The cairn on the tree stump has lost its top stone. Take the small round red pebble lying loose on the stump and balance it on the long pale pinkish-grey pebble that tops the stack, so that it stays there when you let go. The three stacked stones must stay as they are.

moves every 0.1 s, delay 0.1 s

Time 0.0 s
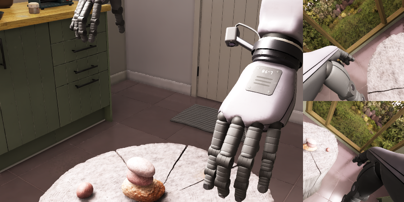C522 R467544469500600500441500419096t515488623i526605624m505606625r484606622l460602603e517487562 L525564354500600500559500581096t515512623i526395624m505394625r484394622l460398603e609507418

hold
R500503500 L500503500
R500509500e500510500 L500509500e500509500
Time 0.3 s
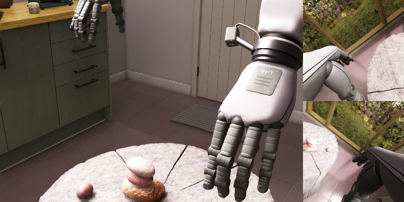C522 R467544469500600500441500419096t515488623i526605624m505606625r484606622l460602603e517488562 L525565354500600500559500580096t515512623i526395624m505394625r484394622l460398603e609507418

R500518500e500518500 L501518500e500518500
R500524500e502525499 L501525500e500522500
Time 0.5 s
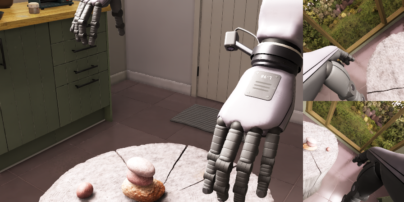C522 R467548469500600500441500419096t515488623i526605624m505606625r484606622l460602603e517492562 L525568354500600500559500580096t515512623i526395624m505394625r484394622l460398603e609511418

R500526500e504527498 L500526500e500521499
R500524500e502525499 L500523499e500521499
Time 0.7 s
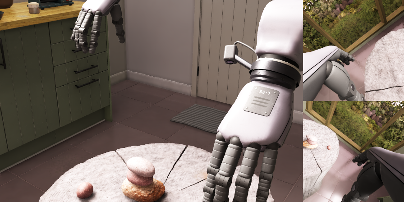C522 R467553469500600500441500419096t515488623i526605624m505606625r484606622l460602603e518497561 L525574354500600500559500580096t515512623i526395624m505394625r484394622l460398603e609515418

R500522500e500522500 L500521500e500521500
R500519500e498519501 L500519501e500522501
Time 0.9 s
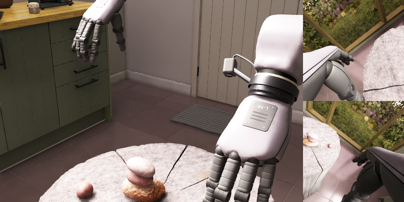C522 R467558469500600500441500419096t515488623i526605624m505606625r484606622l460602603e519502561 L525578354500600500559500580096t515512623i526395624m505394625r484394622l460398603e609520418

R500513500e493511504 L500513500e500520502
R500505500
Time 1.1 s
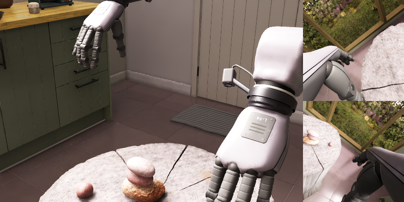C522 R467561469500600500441500420096t515488623i526605624m505606625r484606622l460602603e517505562 L526582354500600500559500581096t515512623i526395624m505394625r484394622l460398603e609524418

L499500500
hold
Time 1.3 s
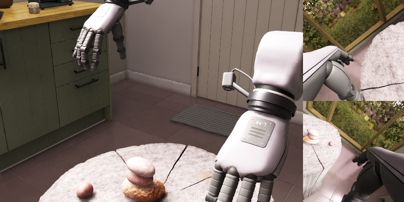C522 R467561469500600500441500419096t515488623i526605624m505606625r484606622l460602603e517505562 L525581354500600500559500580096t515512623i526395624m505394625r484394622l460398603e609525418

hold
hold
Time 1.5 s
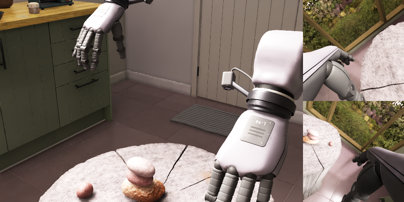C522 R467561469500600500441500419096t515488623i526605624m505606625r484606622l460602603e517505562 L525582354500600500559500580096t515512623i526395624m505394625r484394622l460398603e609525418

hold
Rr500495501
Rr502472499l503485506
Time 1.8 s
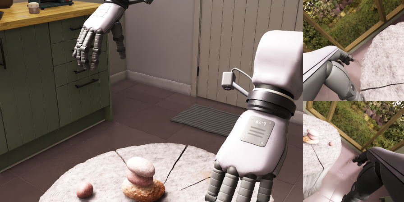C522 R467561469500600500441500419096t515488623i526605624m505606625r484605622l460602603e517505562 L525582354500600500559500580096t515512623i526395624m505394625r484394622l460398603e609525418

Rr505441477l510455501
Rr504443451l512439476
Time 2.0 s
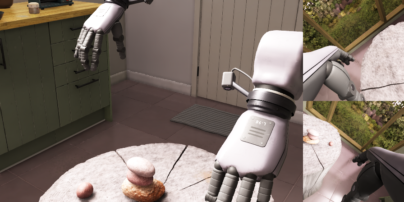C522 R467561469500600500441500419096t515488623i526605624m505606625r487571618l465581610e517505562 L525582354500600500559500580096t515512623i526395624m505394625r484394622l460398603e609525418

Rr502470453l508456453
Rr500494470
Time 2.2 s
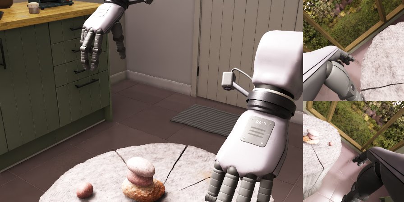C522 R467561469500600500441500419096t515488623i526605624m505606625r489540578l473538581e517505562 L525582354500600500559500580096t515512623i526395624m505394625r484394622l460398603e609525418

Rr500500490
Rr500500495l500500495
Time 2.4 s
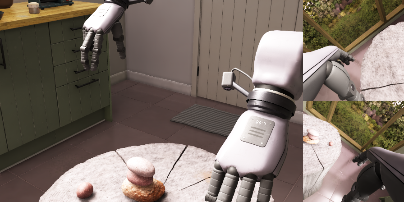C522 R467561469500600500441500419096t515488623i526605624m505606625r489540568l473537563e517505562 L525582354500600500559500580096t515512623i526395624m505394625r484394622l460398603e609525418

R500501499499499500500t500503501i500498501m500497500l500501496
R500501496498498499500t500506501i499494501m500494500
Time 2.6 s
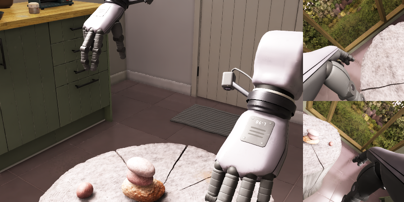C522 R467561469500600500441500419096t515488623i526605625m505606625r489540567l473537561e517505562 L525582354500600500559500580096t515512623i526395624m505394625r484394622l460398603e609525418

R500502493496496498500t500509501i499491501m500491500
R499504488493494497500t500510500i499490500m500490500
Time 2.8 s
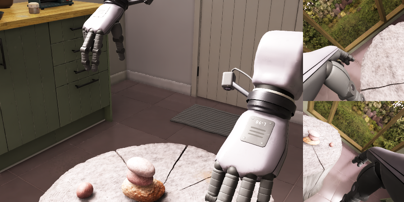C522 R467562467501600497443498418090t515494624i525599626m505600625r489540566l473538560e517505561 L525582354500600500559500580096t515512623i526395624m505394625r484394622l460398603e609525418

R499506485490493496500t500510500i499491500m500489500
R500508481487493496500t500510500i499491500m500489500
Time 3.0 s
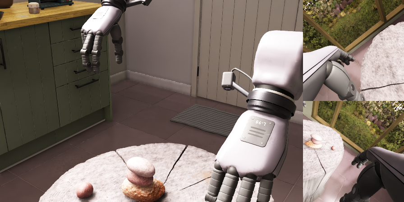C522 R467563464504599491447495415077t515501624i525592626m505593625r489540566l473538559e517506560 L525582354500600500559500580096t515512623i526395624m505394625r484394622l460398603e609525418

R500508478483494496500t500510500i499490500m500489500
R499509478482497496500t500511500i499489500m500490500
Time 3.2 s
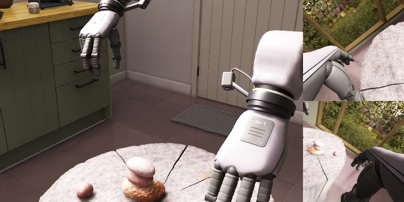C522 R467565459508598480451486414064t515507624i524586626m505586625r489540566l473538559e518509558 L525582354500600500559500580096t515512623i526395624m505394625r484394622l460398603e609525418

R499509479481500496500t500504500i500500499m500499500
R500509480481502496500t501517498i500494499m500493498r500500498l500500498
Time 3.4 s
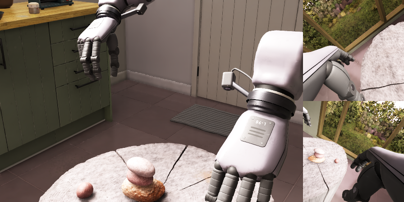C522 R467567454511594467451476416054t515512624i524581625m505582625r489540566l473538559e519512556 L525582354500600500559500580096t515512623i526395624m505394625r484394622l460398603e609525418

R500510481481504497500t499500500i500497500m500497500r500499500l500499500
R500510481481507497500t500501500i500496500m500496500l500500501
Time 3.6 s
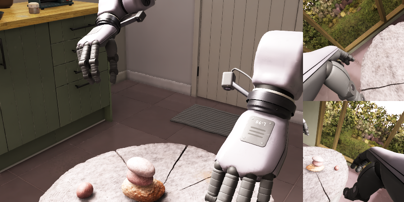C522 R467568449512588454448466421044t515520624i523579625m505578624r489540565l473538558e522516553 L525582354500600500559500580096t515512623i526395624m505394625r484394622l460398603e609525418

R501511482482509497500r500500501l500500501
R501511482483511497500i500499500
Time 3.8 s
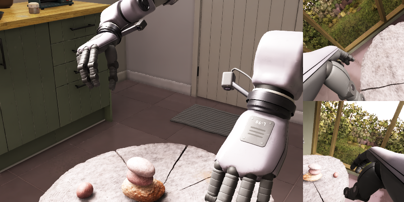C522 R467570445511581442443458430047t515516624i523578625m505578625r489540566l473538560e525520550 L525582354500600500559500580096t515512623i526395624m505394625r484394622l460398603e609525418

R501511482485512497500
R502511482486513497500
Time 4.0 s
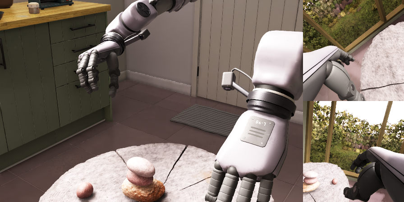C522 R467572441507574433436452440046t515516624i523578625m505578625r489540566l473538560e529524547 L525582354500600500559500580096t515512623i526395624m505394625r484394622l460398603e609525418

R502511482487514497500
R502512482488515496500
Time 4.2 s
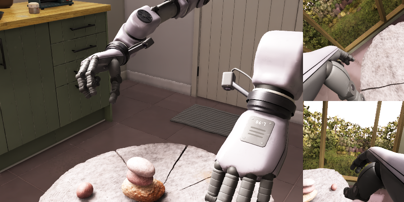C522 R467574437502567426429448452046t515516624i523577625m505578625r489540566l473538560e533528543 L525582354500600500559500580096t515512623i526395624m505394625r484394622l460398603e609525418

R502512482490516495500
R501512482491516495500e520515475
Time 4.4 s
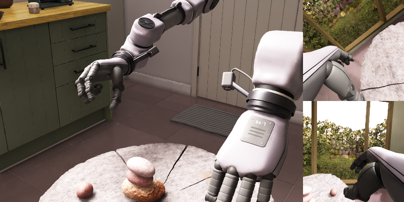C522 R467576433495561421423447464046t515516624i523577625m505578625r489540566l473538560e537531538 L525582354500600500559500580096t515512623i526395624m505394625r484394622l460398603e609525418

R502512481492517494500e513512476
R501513480494518493500
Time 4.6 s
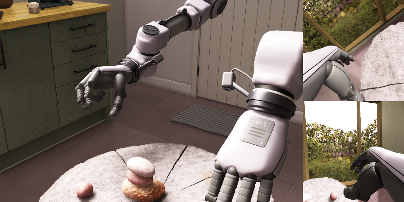C522 R467579429488556418417449477046t515516624i523577625m505578625r489540566l473538560e540534532 L525582354500600500559500580096t515512623i526395624m505394625r484394622l460398603e609525418

R501514480497517492500
R502514480499517490500
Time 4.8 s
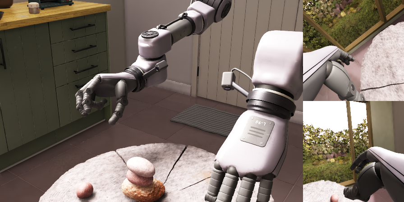C522 R467582425481555419412453490046t515516624i523577625m505578625r489540566l473538560e543536527 L525582354500600500559500580096t515512623i526395624m505394625r484394622l460398603e609525418

R501514480500516489500
R501515480502515488500
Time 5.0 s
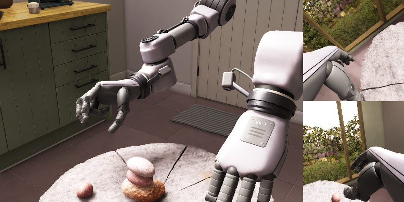C522 R467585421475556421408461501046t515516624i523577625m505578625r489540566l473538560e544537521 L525582354500600500559500580096t515512623i526395624m505394625r484394622l460398603e609525418

R501516479505513488500
R500517480508511487500
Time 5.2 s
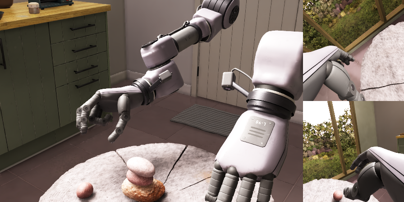C522 R468588416473561425406469509046t515516624i523577625m505578625r489540566l473538560e545538515 L525582354500600500559500580096t515512623i526395624m505394625r484394622l460398603e609525418

R499516481509509486500
R499514485508506487500
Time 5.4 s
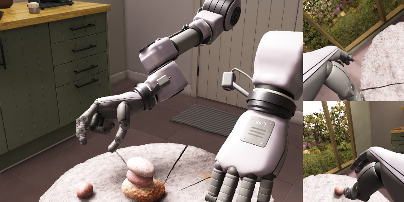C522 R468592413474568431404478514046t515516624i523577625m505578625r489540566l473538560e544538509 L525582354500600500559500580096t515512623i526395624m505394625r484394622l460398603e609525418

R499511489507504490500
R500507493505502493500
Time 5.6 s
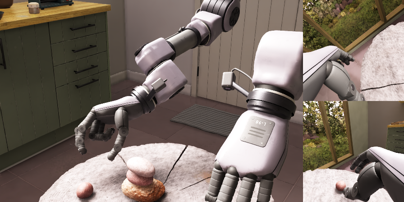C522 R467595410478573436403484516046t515516624i523577625m505578625r489540566l473538560e542538505 L525582354500600500559500580096t515512623i526395624m505394625r484394622l460398603e609525418

R500504495503501496500
R500502499502500498500
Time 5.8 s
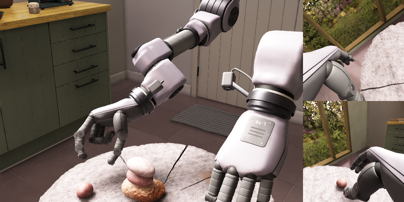C522 R468596409479576438402487517046t515516624i523577625m505578625r489540566l473538560e541537503 L525582354500600500559500580096t515512623i526395624m505394625r484394622l460398603e609525418

hold
hold
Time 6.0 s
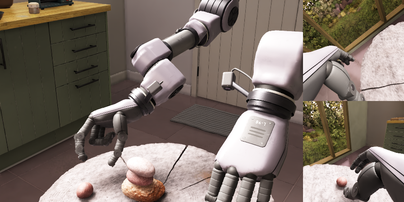C522 R468596409480576438402488516046t515516624i523577625m505578625r489540566l473538560e541537503 L525582354500600500559500580096t515512623i526395624m505394625r484394622l460398603e609525418

R500500500
R500501499
R499502497
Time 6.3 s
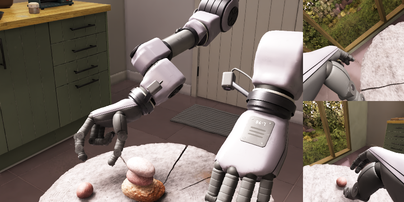C522 R468596409480576438402488516046t515516624i523577625m505578625r489540566l473538560e541537503 L525582354500600500559500580096t515512623i526395624m505394625r484394622l460398603e609525418

R497503494
R495506490
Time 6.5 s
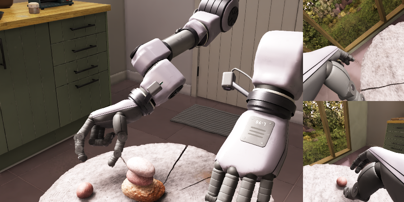C522 R467596408480576438402488516046t515516624i523577625m505578625r489540566l473538560e540537501 L525582354500600500559500580096t515512623i526395624m505394625r484394622l460398603e609525418

R493510487
R492513484
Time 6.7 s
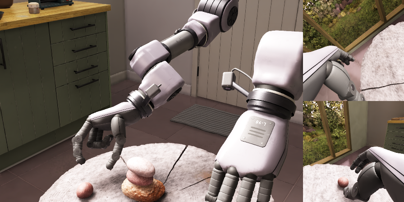C522 R466598406480576438402488516046t515516624i523577625m505578625r489540566l473538560e539536497 L525582354500600500559500580096t515512623i526395624m505394625r484394622l460398603e609525418

R492515484
R494515486
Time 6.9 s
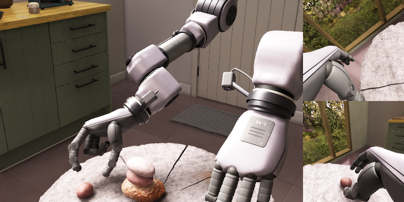C522 R464601403480576438402488516046t515516624i523577625m505578625r489540566l473538560e537535492 L525582354500600500559500580096t515512623i526395624m505394625r484394622l460398603e609525418

R496513491
R498510495
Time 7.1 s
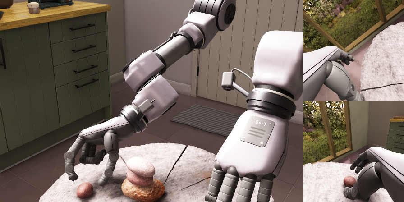C522 R463604400480576438402488516046t515516624i523577625m505578625r489540566l473538560e535533487 L525582354500600500559500580096t515512623i526395624m505394625r484394622l460398603e609525418

R499506497
hold
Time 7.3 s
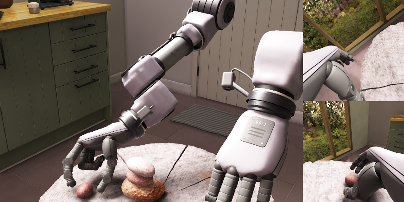C522 R463606399480576438402488516046t515516624i523577625m505578625r489540566l473538560e534532485 L525582354500600500559500580096t515512623i526395624m505394625r484394622l460398603e609525418

hold
hold
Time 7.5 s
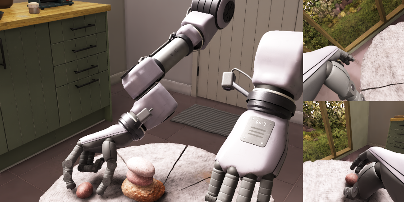C522 R463606399480576438402488516046t515516624i523577625m505578625r489540566l473538560e534532485 L525582354500600500559500580096t515512623i526395624m505394625r484394622l460398603e609525418

Rt500502500i500498500m500498500
Rt500506500i499494500m500494500
Rt500509500i499491500m500491500
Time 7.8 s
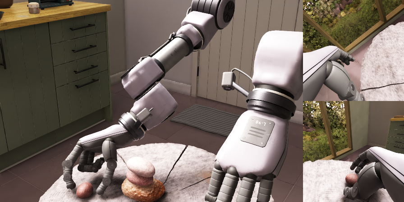C522 R463606399480576438402488516044t515517624i523576625m505576625r489540566l473538560e534532485 L525582354500600500559500580096t515512623i526395624m505394625r484394622l460398603e609525418

Rt500510500i499490500m500490500
Rt500510500i499490500m500490500
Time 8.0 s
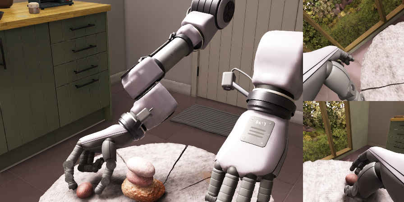C522 R463606399480576438402488516032t515523624i523570625m505570625r489540566l473538560e534532485 L525582354500600500559500580096t515512623i526395624m505394625r484394622l460398603e609525418

Rt500508500i500495500m500496500
Rt500499500m500499500
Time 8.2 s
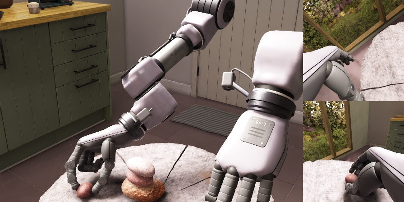C522 R463606399480576438402488516024t515527625i522565626m505566626r489540566l473538560e534532485 L525582354500600500559500580096t515512623i526395624m505394625r484394622l460398603e609525418

Rt500504498m500497498r500500499l500500499
Rt500505498i500498499r500500497l500500497
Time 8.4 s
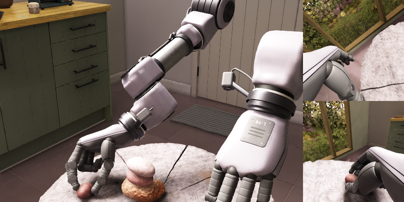C522 R463606399480576438402488516025t515526625i522564626m505567626r489540566l473538560e534532485 L525582354500600500559500580096t515512623i526395624m505394625r484394622l460398603e609525418

Rt500507498i500497499m500496499
Rr500500497l500500497
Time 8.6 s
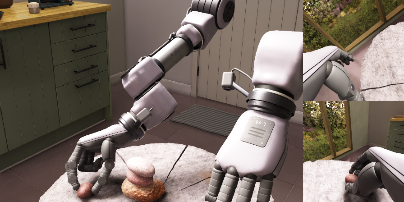C522 R463606399480576438402488516024t515527624i522564625m505566625r489540564l473538558e534532485 L525582354500600500559500580096t515512623i526395624m505394625r484394622l460398603e609525418

Rt500506499r500500497
Rr500500497l500501498
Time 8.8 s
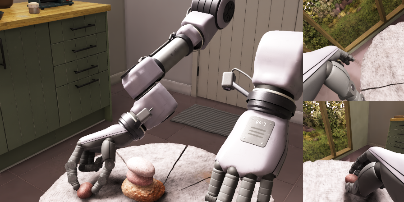C522 R463606399480576438402488516023t515527624i522564625m505566625r489540563l473538556e534532485 L525582354500600500559500580096t515512623i526395624m505394625r484394622l460398603e609525418

R500499500
R500495500r500501498l500501499
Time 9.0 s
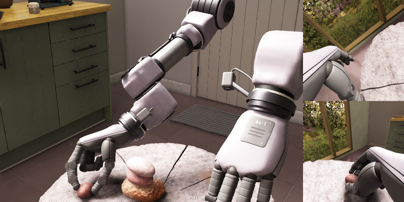C522 R463606399480576438402488516023t515527624i522564625m505566626r489540561l473538555e534532485 L525582354500600500559500580096t515512623i526395624m505394625r484394622l460398603e609525418

R500489500
R501480501
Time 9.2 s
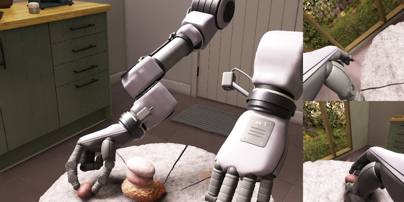C522 R463605399480576438402488516023t515527624i522564625m505566626r488541560l473539554e535533487 L525582354500600500559500580096t515512623i526395624m505394625r484394622l460398603e609525418

R505472502499500499500
R511464502
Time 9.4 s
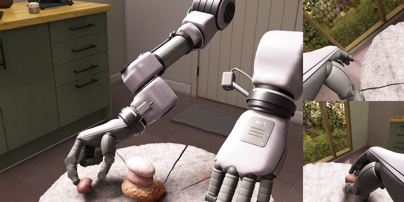C522 R463600399480576438402488517023t515527624i522564625m505566626r488541559l473539554e536534491 L525582354500600500559500580096t515512623i526395624m505394625r484394622l460398603e609525418

R518460503499500499500
R527461504
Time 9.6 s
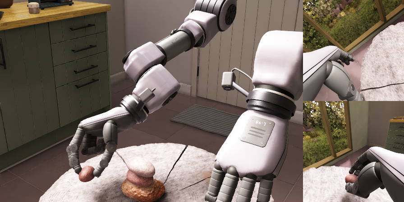C522 R466592400481576438402489517023t515527624i522564625m505566626r488541559l473539554e540536496 L525582354500600500559500580096t515512623i526395624m505394625r484394622l460398603e609525418

R535469505499500499500
R541480506499500498500
